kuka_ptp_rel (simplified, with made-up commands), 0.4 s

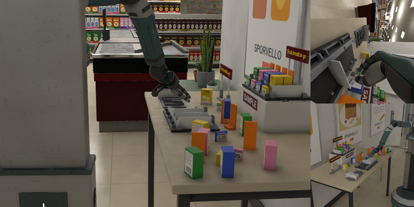R joints 42 74 81 -34 -57, 568 -480 942, 5 -71 -70, 100 0 6, 15, tips 15 32 125, 21 62 125, 4 61 125. Torso joints 859. Base. Camera -1165 -266 1348, 97 -4 -24, -4 -100 1

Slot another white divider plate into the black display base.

PTP_REL {A1 0.06, A2 -0.13, A3 0.24, A4 -0.15, A5 0.00}
GRIP(14.4)
SET_base({forward 81.3, left 0.5, turn_left 0.73})
